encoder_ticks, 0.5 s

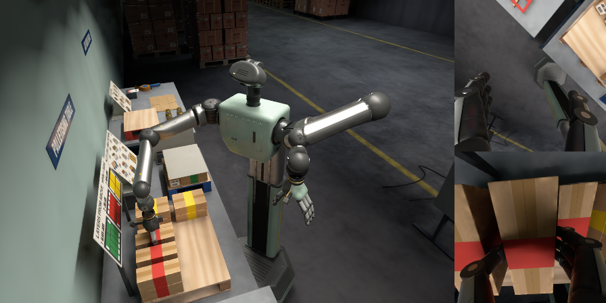R joints 80 33 -106 75 -67 -3 -101, 579 -237 231, 0 0 -100, -59 -80 0, 66, tips 0 -43 145, 23 41 147, 0 41 147, -23 41 147. L joints 3 127 9 141 -66 31 -120, 332 355 551, 0 0 -100, 0 -100 0, 126, tips 0 76 145, 23 -74 147, 0 -74 147, -23 -74 147. Torso joints 864. Base. Camera 1119 652 1364, -66 -51 -55, -59 81 -3
2957,2420,838,2901,1290,2019,904,66,0,-43,145,23,41,147,0,41,147,-23,41,147,2086,3492,2150,3650,1300,2404,678,126,0,76,145,23,-74,147,0,-74,147,-23,-74,147,864,0,0,2048

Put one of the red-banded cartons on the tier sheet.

2987,2449,853,2951,1254,2021,933,51,0,-25,142,23,31,146,0,31,146,-23,31,146,2090,3491,2148,3652,1299,2405,678,126,0,76,145,23,-74,147,0,-74,147,-23,-74,147,864,0,0,2048
